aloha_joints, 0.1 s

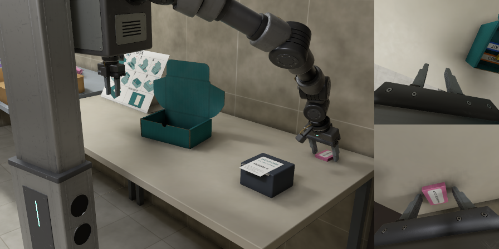R joints 55 44 -99 45 -26 -5 112, 600 -565 796, 40 -13 -91, 30 95 0, 74. L joints 79 39 -108 118 -71 -19 -13, 404 258 944, 0 0 -100, 0 -100 0, 40. Torso joints 890. Base. Camera -715 -850 1353, 79 52 -34, 55 -83 0
[1.376, 0.685, -1.887, 2.060, -1.245, -0.340, -0.225, 0.36, 0.966, 0.776, -1.725, 0.780, -0.450, -0.082, 1.949, 0.68, 0.890, 0.000, 0.000, 0.000]

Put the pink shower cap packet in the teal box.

[1.376, 0.685, -1.887, 2.060, -1.245, -0.340, -0.226, 0.36, 0.966, 0.774, -1.725, 0.776, -0.450, -0.080, 1.949, 0.38, 0.890, 0.000, 0.000, -0.001]
